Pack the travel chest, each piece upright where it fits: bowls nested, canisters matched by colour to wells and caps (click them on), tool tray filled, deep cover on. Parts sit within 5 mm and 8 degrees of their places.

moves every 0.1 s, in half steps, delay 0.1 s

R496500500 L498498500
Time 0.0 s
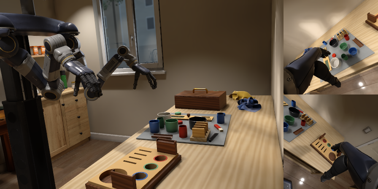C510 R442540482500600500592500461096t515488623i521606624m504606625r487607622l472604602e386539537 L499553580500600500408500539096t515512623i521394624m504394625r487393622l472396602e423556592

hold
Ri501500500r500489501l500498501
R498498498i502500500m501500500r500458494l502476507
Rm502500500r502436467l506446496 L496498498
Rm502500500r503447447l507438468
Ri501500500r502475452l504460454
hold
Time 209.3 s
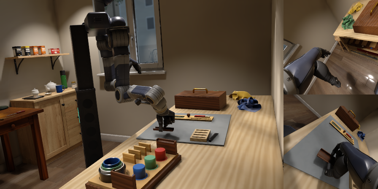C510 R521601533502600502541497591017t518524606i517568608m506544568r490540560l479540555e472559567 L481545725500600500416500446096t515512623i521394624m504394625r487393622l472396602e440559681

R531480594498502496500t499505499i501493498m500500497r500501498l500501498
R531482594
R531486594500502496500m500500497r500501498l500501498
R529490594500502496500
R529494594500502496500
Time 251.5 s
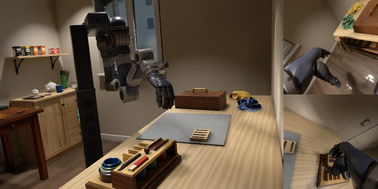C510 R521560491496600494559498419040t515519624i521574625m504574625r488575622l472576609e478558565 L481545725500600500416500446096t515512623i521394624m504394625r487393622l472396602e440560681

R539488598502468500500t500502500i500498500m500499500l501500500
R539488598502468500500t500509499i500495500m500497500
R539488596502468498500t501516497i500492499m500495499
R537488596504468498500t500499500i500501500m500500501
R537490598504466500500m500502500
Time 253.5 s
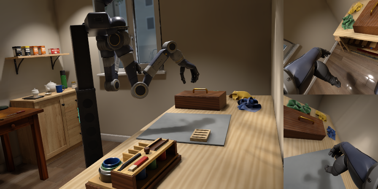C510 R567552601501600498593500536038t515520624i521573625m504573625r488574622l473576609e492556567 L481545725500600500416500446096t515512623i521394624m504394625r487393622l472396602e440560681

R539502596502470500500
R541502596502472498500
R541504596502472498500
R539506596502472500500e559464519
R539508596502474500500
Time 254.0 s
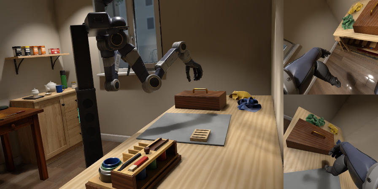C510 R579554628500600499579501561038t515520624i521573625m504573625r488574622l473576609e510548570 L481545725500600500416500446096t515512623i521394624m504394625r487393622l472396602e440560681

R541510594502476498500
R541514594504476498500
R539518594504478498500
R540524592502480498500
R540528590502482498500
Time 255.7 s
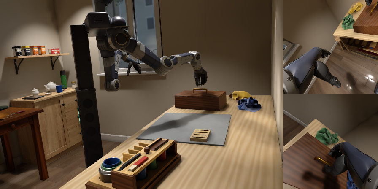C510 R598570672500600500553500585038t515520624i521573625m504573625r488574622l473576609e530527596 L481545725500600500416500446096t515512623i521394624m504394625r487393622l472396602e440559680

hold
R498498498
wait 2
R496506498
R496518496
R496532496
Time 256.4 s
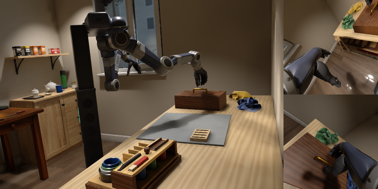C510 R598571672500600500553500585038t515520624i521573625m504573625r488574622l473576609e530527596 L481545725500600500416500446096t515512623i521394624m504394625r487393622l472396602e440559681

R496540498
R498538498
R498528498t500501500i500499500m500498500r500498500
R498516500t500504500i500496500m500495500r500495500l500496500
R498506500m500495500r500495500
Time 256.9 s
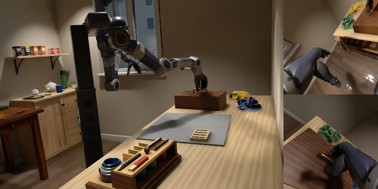C510 R598580671500600500553500585038t515520624i521573625m504573625r488574622l473576609e528529597 L481545725500600500416500446096t515512623i521394624m504394625r487393622l472396602e440559681

R498500498500500500500t500504500i500496500m500495500r500495500
R498500498t500503500i500496500m500495500r500495500l500496500
R498500498t500503500i500496500m500495500r500495500l500496500
Rt500503500i500496500m500495500r500495500l500495500
Rt500503500i500496500m500495500r500495500l500495500
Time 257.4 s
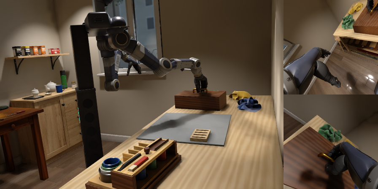C510 R598581672500600500553500585025t515525624i521566625m504565625r488566622l473570609e528529597 L481545725500600500416500446096t515512623i521394624m504394625r487393622l472396602e440559680

Rt500503500i500496500m500495500r500495500l500495500
Rt499503500i500496500m500495500r500495500l500495500
Rt499504500i500496500m500495500r500495500l500495500
Rt500504500i500495500m500495500r500495500l500495500
Rt500504500i500495500m500495500r500494500l500494500
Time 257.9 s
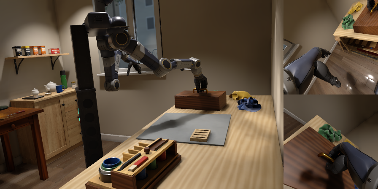C510 R598581672500600500553500585014t515530624i521561625m504558625r488558622l473563609e528529597 L481545725500600500416500446096t515512623i521394624m504394625r487393622l472396602e440559680

Rt500504500i500495500m500494500r500494500l500494500
Rt500504500i500495500l500494500
Rt500504500i500495500l500500499
Rt500504500i500496500
Rt500500501i500501500m500507500r500506499l501504499
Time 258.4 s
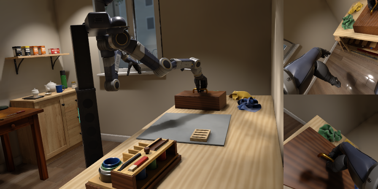C510 R598581672500600500552500585001t515536624i521553626m504550626r488552622l472556610e528529597 L481545725500600500416500446096t515512623i521394624m504394625r487393622l472396602e439559680

Rt500491500i500514500m500510499r499518501l500509500
Rt500483500i500525500m500522500r500519500l500514501
Ri500517500r500512500l500511501
Ri500510499r500508499l500510500
hold
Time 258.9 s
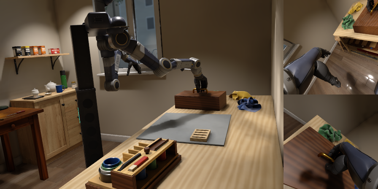C510 R598581672500600500553500585032t515524624i521572626m504569625r488569622l472570610e528529597 L481545725500600500416500446096t515512623i521394624m504394625r487393622l472396602e440559680

Ri500501500
hold
hold
hold
R498486498
R498472498
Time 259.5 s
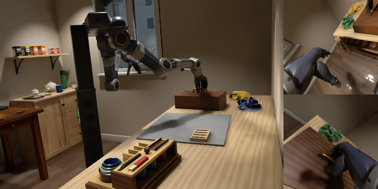C510 R598581672500600500553500585038t515520624i521574626m504573626r487574622l472575609e528529597 L481545725500600500416500446096t515512623i521394624m504394625r487393622l472396602e440559680

R498460498
R496458498
R496480498
R498508498
R498526498
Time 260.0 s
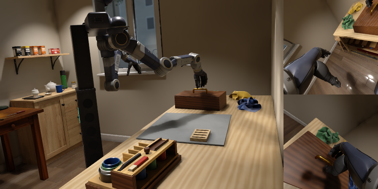C510 R598574671500600500553500585038t515520624i521574626m504573626r487574622l472575609e529528596 L481545725500600500416500446096t515512623i521394624m504394625r487393622l472396602e440559680

R498528498
R498526498
R498518500t500505500i500495500m500495500r500496500l500496500
R496510498i500494500r500495500l500495500
R498502498t500505500i500494500m500494500r500495500
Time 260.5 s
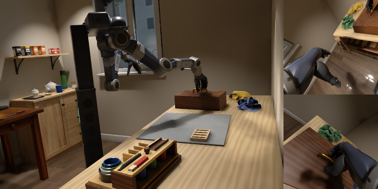C510 R598581671500600500553500585037t515521624i521573626m504572626r487573622l472575609e528529597 L481545725500600500416500446096t515512623i521394624m504394625r487393622l472396602e440559681

R500500498t500504500i500494500m500494500r500495500l500495500
Rt500504500i500494500m500494500r500495500l500495500
Rt500504500i500494500m500494500r500495500l500495500
Rt500504500i500494500m500494500r500495500l500495500
Rt500504500i500494500m500494500r500495500l500495500
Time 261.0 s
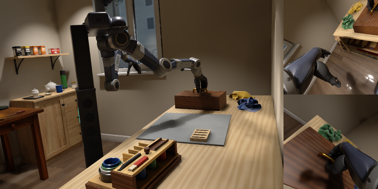C510 R598581671500600500553500585020t515528624i521563626m504563626r487565622l473567609e528529597 L481545725500600500416500446096t515512623i521394624m504394625r487393622l472396602e440559680

Rt500504500i500494500m500494500r500495500l500495500
Rt500505500i500494500m500494500r500495500l500495500
Rt500505500i500493500m500494500r500495500l500494500
Rt500505500m500495500r500495500l500494500
Rt500505500r500495500l500494500
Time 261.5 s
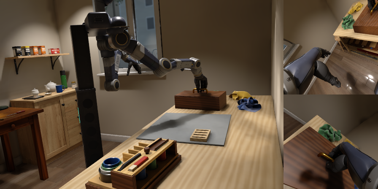C510 R598581671500600500553500585005t515534624i521554626m504554626r487557622l473559609e528529597 L481545725500600500416500446096t515512623i521394624m504394625r487393622l472396602e440559680

Rt499505500r500495500l500500499
Rt500503499i499494498m500498499r500494500l500499499
Rt501516493i498487495m500495497r500494500l501498499
Rt504528486i498480491m501492495l501499500
Rt504533482i498479490m501492495r501494497l501498500
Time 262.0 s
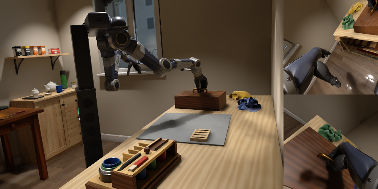C510 R598582672500600500553500585000t515538624i521551626m504549625r487550622l472556609e528529597 L481545725500600500416500446096t515512623i521394624m504394625r487393622l472396602e439559680

R498488498t504531484m501494497r502494497
R498476498l500497499
R498460498
R494450494500502498500r501497498e511492487
R489444483500504498500
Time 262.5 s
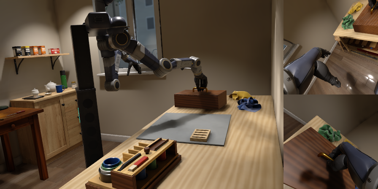C510 R598578671499600500553500585000t516540623i521550625m505545623r488547621l472554609e528529596 L481545725500600500416500446096t515512623i521394624m504394625r487393622l472396602e440560681

R483446469500504500500
R476452453500506500500
R471456440500508500500
R467458432500508500500
R463462430500510500500
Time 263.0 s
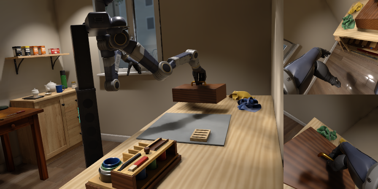C510 R593566661500600500557500582000t516540623i521550625m505545623r488547621l472555609e526534586 L481545725500600500416500446096t515512623i521394624m504394625r487393622l472396602e439559680

R463466430498510500500
R463468428498510500500
R463470428500510500500
R463472428500512502500
R464474426498512502500
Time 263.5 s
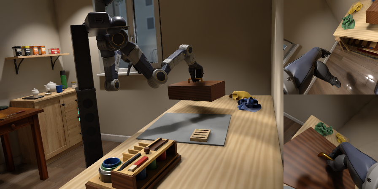C510 R583558642501600501565499576000t516540623i521550625m505545623r488547621l472555609e517543575 L481545725500600500416500446096t515512623i521394624m504394625r487393622l472396602e439559680

R464476426498512500500
R462476426498514500500
R462478426498514500500
R464478426500514500500
R464480426500514500500
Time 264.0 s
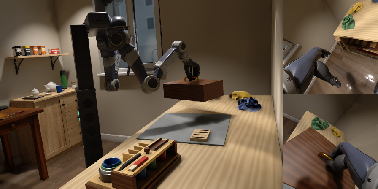C510 R574552621501600500574499567000t516540623i521550625m505545623r488547621l472554609e506549568 L481545725500600500416500446096t515512623i521394624m504394625r487393622l472396602e439559680

R462480426498514500500e467514482
R462482426498516502500e469512482
R462482426498516502500e471514489
R464482426498516500500e470512493
R464482426498516500500e470510495
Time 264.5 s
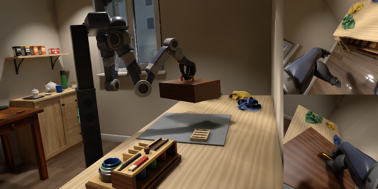C510 R563548601501600500584499555000t516540623i521550625m505545623r488547621l472554609e496554564 L481545725500600500416500446096t515512623i521394624m504394625r487393622l472396602e440560681

R462484426500516500500e472508495
R462484426500516502500
R462484426498516502500
R464484426498516500500
R464486426498518500500
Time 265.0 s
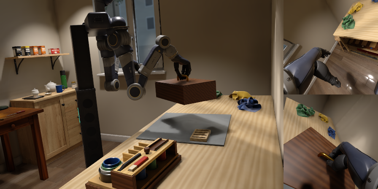C510 R553544580502600500591499541000t516540623i521550625m505545623r488547621l472555609e488556563 L481545725500600500416500446096t515512623i521394624m504394625r487393622l472396602e440560681

R462486426498518500500
R461486428500516500500i498481491r500498499l501498500
R474490453500510500500
R489494483
R498496500498500502500
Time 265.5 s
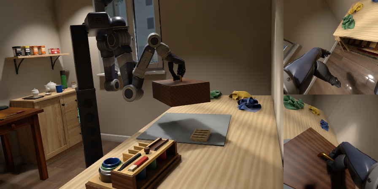C510 R544542562502600500596498527000t516540623i521550626m505545623r488547621l473554609e484557563 L481545725500600500416500446096t515512623i521394624m504394625r487393622l472396602e440560681

hold
R498494500
R485492473498506500500e494502490
R471488442498514500500t502529485l501498499e481498471
R461486428500518500500e470496456
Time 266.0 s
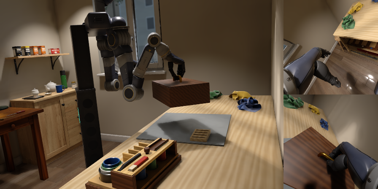C510 R544541559501600498597499525000t516540623i521550626m505545623r488548621l472554609e483557562 L481545725500600500416500446096t515512623i521394624m504394625r487393622l472396602e440559681

R460486424500518500500e466496454
R462488426498518500500e468494460
R463488428498518500500e470494464
R463488428500516500500e474494469
R462488426500516500500e477492473
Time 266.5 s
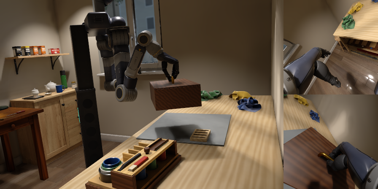C510 R533539539502600498600498507000t516540623i521550626m505545623r488547621l473554609e474555552 L481545725500600500416500446096t515512623i521394624m504394625r487393622l472396602e440560681

R460488426498518500500e479492475
R460490426498518500500e483492477
R464492426498516500500e491492480
R473494443498512500500e499496486
R487494475
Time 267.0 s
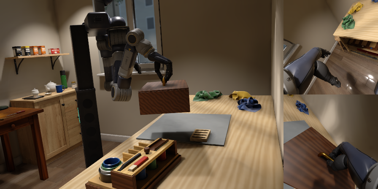C510 R523538517502600498600498491000t516540623i521550626m505545623r488547621l473554609e470552546 L481545725500600500416500446096t515512623i521394624m504394625r487393622l472396602e440559681

R496494498
hold
hold
hold
hold
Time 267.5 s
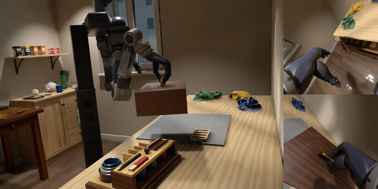C510 R522538514502600497599498489000t516540623i521550626m505545623r488547621l473554609e470552545 L481545725500600500416500446096t515512623i521394624m504394625r487393622l472396602e440560681

hold
R496496504
hold
R496494504
hold
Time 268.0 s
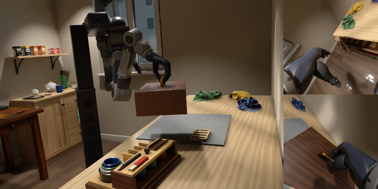C510 R522538514502600497599498489000t516540623i521550626m505545623r488547621l473554609e470552545 L481545725500600500416500446096t515512623i521394624m504394625r487393622l472396602e440560681

hold
R496494490
R495494478500502500500
R496494466500504500500i498481491l500499500e509494486
R496494456500504500500e519496487
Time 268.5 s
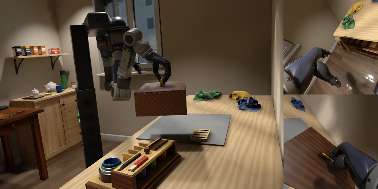C510 R522538512501600497599498488000t516540623i521550626m505545623r488547621l473554609e470551544 L481545725500600500416500446096t515512623i521394624m504394625r487393622l472396602e440560681

R495496444498506500500e525490483
R495496432498508500500i498482492l500497499e527488479
R494496426500510498500e525484475
R490496421500512498500e515482473
R486498421498514500500i498479490e515482473
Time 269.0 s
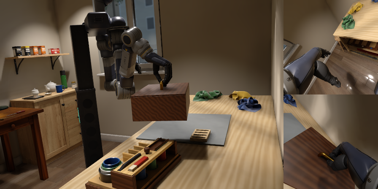C510 R521539495502600498598498482000t516541623i520552626m505545623r488547621l472554609e476548539 L481545725500600500416500446096t515512623i521394624m504394625r487393622l472396602e440559681

R480498423498514500500e513480473
R474498425500516500500e507480474
R466500426500516500500i497482492e509480474
R459502430498516498500t501529486i497484493e509482478
R453502434498516498500e509482478
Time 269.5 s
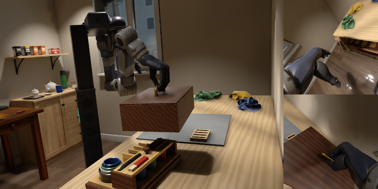C510 R515540473502600499595498468000t516540623i522550626m505545623r488547621l472554609e479542531 L481545725500600500416500446096t515512623i521394624m504394625r487393622l472396602e440560681

R447502439498514500500e505480478
R443506443498514500500e507480480
R440508449500512500500e509478480
R442510455500510500500i496482492l502497499e503480480
R448510461498508500500e499484484
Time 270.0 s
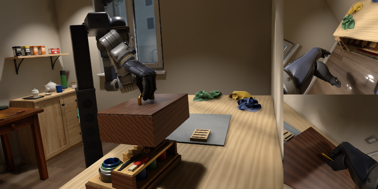C510 R501544455503600499590497456000t516540623i523551626m505545623r488547621l472553609e481537526 L481545725500600500416500446096t515512623i521394624m504394625r487393622l472396602e440560681

R455512470498508500500e501486488
R465512478e506488492
R475514489e508490494
R484512495500502502500e506498500
R490506500e502502502
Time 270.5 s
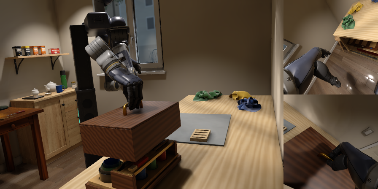C510 R490549447503600499587496451000t516540623i523551626m505545623r488547621l473554609e482533522 L481545725500600500416500446096t515512623i521394624m504394625r487393622l472396602e440559681

R494500502
hold
hold
hold
hold
R500494504
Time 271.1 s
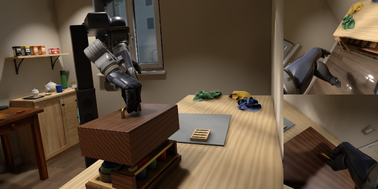C510 R489551447503600499587497450000t516540623i523551626m505545623r488547621l473554609e482534522 L481545725500600500416500446096t515512623i521394624m504394625r487393622l472396602e440560681

R500492504
hold
hold
hold
R498500502500502500500
R498506502500502502500
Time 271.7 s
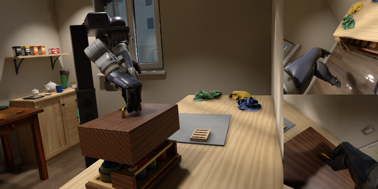C510 R490551447503600499587497450000t516540623i523551626m505545623r488547621l473554609e482534523 L481545725500600500416500446096t515512623i521394624m504394625r487393622l472396602e440560681

R498510502500502502500
R498514502
R498520502500502500500e510504506
R498526502e516502507
R500532502500500502500e510506508
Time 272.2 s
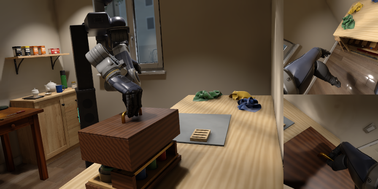C510 R489556447502600500586498448000t516540623i523551626m505545623r488547621l473554609e483535524 L481545725500600500416500446096t515512623i521394624m504394625r487393622l472396602e440560681

R500538502e502512510
R498538502500500500500e499512512
R498530502
R498524502
R498518504
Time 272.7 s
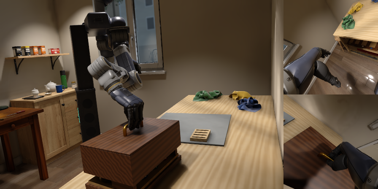C510 R490567447501600500586499448000t516540623i523551626m505545623r488547621l473554609e484538527 L481545725500600500416500446096t515512623i521394624m504394625r487393622l472396602e440560681

R498512502
R498506502t502529486r501497498l502498499
hold
hold
hold
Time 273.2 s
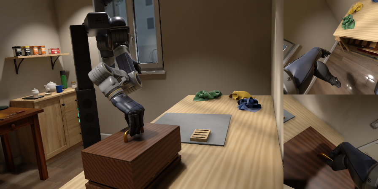C510 R490571447501600500586499448000t516540623i523551626m505545623r488547621l474554609e484539528 L481545725500600500416500446096t515512623i521394624m504394625r487393622l472396602e440560681

hold
R498494502500500502500
R498496502
R498500502500500502500
R498504504
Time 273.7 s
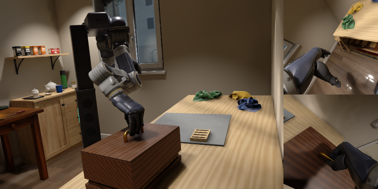C510 R489572447500600500586500448000t516540623i523551626m505545623r488547621l474554609e484539528 L481545725500600500416500446096t515512623i521394624m504394625r487393622l472396602e440560681

R498504504
R498504502
R498504502
R498504502t502529486i496482492r500498499l500499499
R498504502
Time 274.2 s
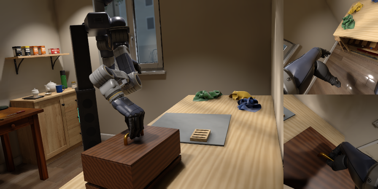C510 R489575447500600500586501448000t516540623i523551626m505545623r488547621l474554609e483540529 L481545725500600500416500446096t515512623i521394624m504394625r487393622l472396602e440560681

R498504502i496481491
R498504502t503529486i498479491
R498502502
hold
hold
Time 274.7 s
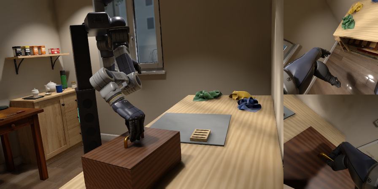C510 R489577447500600500586500448000t516540623i521551626m505544623r488547621l473554608e483540529 L481545725500600500416500446096t515512623i521394624m504394625r487393622l472396602e440560681

hold
R498494502
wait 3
R498494502
hold
hold
Rl499500500
R498498502t501521491i499486494m500497498r500499499l499500500
Rt500506498i500496499m500499500r500499500l501500500
Rt500499500i500501500m500501500r500501500l500501500
Rt500498500i499502500m500502500r500502500l500502500
Rt500497500i499502500m500504500r500504500l500504500
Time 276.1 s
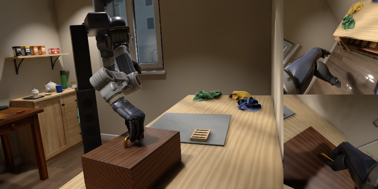C510 R489577447500600500586500448000t516537624i522553626m505545623r488548621l473555608e483540529 L481545725500600500416500446096t515512623i521394624m504394625r487393622l472396602e440560681

Rt500497500i500504500m500506501r500506500l500505500
Rt499487500i500516499m500513501r500518500l499510501
Rt499480500i500523498m500517501r500522501l500513501
Rt499486500i500521498r500517501l500511501
Rt500496500i500510499m499514502r500509500l500509500
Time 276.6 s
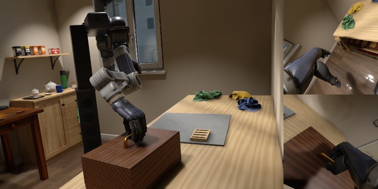C510 R489577447499600500586501448028t515522624i521568625m505561624r487568622l472568609e483540529 L481545725500600500416500446096t515512623i521394624m504394625r487393622l472396602e440560681

Rt500502500i500501500m499509501
hold
R498496502i500498500
R498486502l500501500
R498472502
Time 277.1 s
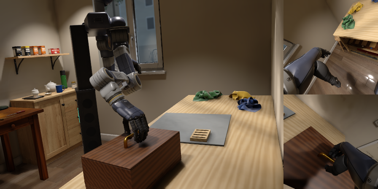C510 R489576447500600500586501448036t515521624i521573625m504572625r487573621l472574609e483540529 L481545725500600500416500446096t515512623i521394624m504394625r487393622l472396602e440560681

R500452502
R496436502t500494500i500505500m500506500r500505500l500506500
R486426507t500488500i500512500m500513500r500512500l500512500
R473424515
R461430520m500507500
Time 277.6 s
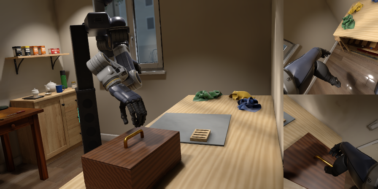C510 R487561448499600500586500448051t515514624i521580625m504580625r487580621l472584610e484537526 L481545725500600500416500446096t515512623i521394624m504394625r487393622l472396602e440560681

R455440522
R457458522e497486486
R463474520e505486488
R475492515502500500500e502494496
R486504507
